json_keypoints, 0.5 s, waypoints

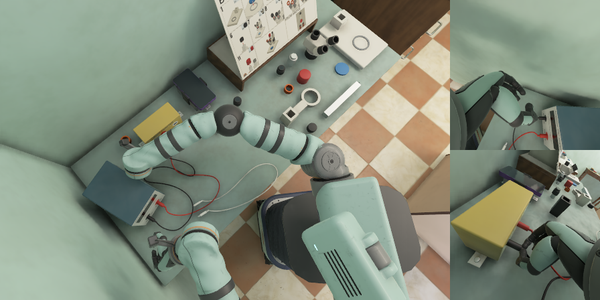R 654 -371 37, 31 -20 -93, -85 -49 -18, 0, tips 14 31 90, 16 44 92, 6 38 53. L 635 -54 240, 55 -50 -67, -23 -86 45, 12, tips 14 -22 90, 14 -57 91, 5 -37 62. Base. Camera 457 -93 940, -4 -26 -96, -99 11 1
{"right": {"points": [617.5, -347.4, 149.0, 662.7, -366.1, 39.0, 645.6, -375.9, 35.5], "thumb": [13.9, 31.4, 90.1], "index": [15.7, 44.0, 92.2], "middle": [5.8, 38.0, 53.1]}, "left": {"points": [568.5, 5.8, 320.6, 631.0, -67.8, 247.6, 638.3, -40.4, 233.2], "thumb": [14.2, -22.4, 90.4], "index": [14.3, -56.6, 91.3], "middle": [5.0, -36.8, 62.0]}, "base": [0.0, 0.0, 0.000]}

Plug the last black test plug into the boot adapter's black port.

{"right": {"points": [618.4, -348.8, 147.5, 668.2, -364.8, 38.5, 642.4, -379.7, 33.1], "thumb": [14.8, 22.3, 91.9], "index": [14.7, 56.4, 91.9], "middle": [4.8, 37.0, 58.1]}, "left": {"points": [570.6, 3.3, 319.4, 632.9, -70.3, 246.2, 640.3, -42.5, 231.6], "thumb": [14.3, -22.4, 90.4], "index": [14.3, -56.2, 91.2], "middle": [4.9, -36.9, 62.2]}, "base": [0.0, -0.1, 0.000]}
